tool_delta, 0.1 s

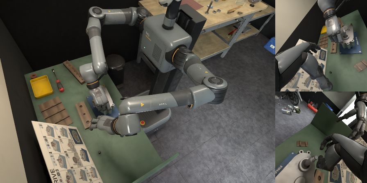R -104 822 454, 5 100 -7, 51 -8 -85, 10, tips 17 28 107, 26 64 109, 6 44 75, -13 40 67. L -59 738 292, 0 100 1, 91 0 -40, 96, tips 17 22 117, 30 -115 118, 6 -116 119, -19 -116 116. Base. Camera 1807, 8 82 57, 99 -10 0

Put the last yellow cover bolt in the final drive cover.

R499493500500500501501t500500500i500501500m500500500r500500500 L500500500t500500500i501499500m500501500r500501500 B500500500
